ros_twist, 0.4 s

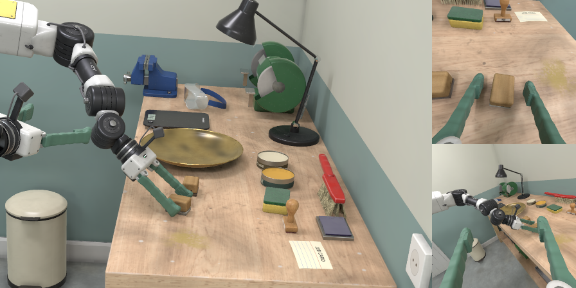R 519 -265 300, 41 91 -13, 89 -42 -16, 124. L 776 -12 27, 75 -25 -61, -32 -95 0, 78. Camera 757 -1615 771, 6 94 -34, 100 -3 8

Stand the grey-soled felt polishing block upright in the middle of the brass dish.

right_twist: {linear: {x: 0.000, y: 0.000, z: 0.000}, angular: {x: 0.00, y: 0.00, z: 0.00}}
right_gripper: {position: 0.124}
left_twist: {linear: {x: -0.001, y: 0.000, z: 0.000}, angular: {x: 0.00, y: 0.00, z: 0.00}}
left_gripper: {position: 0.038}
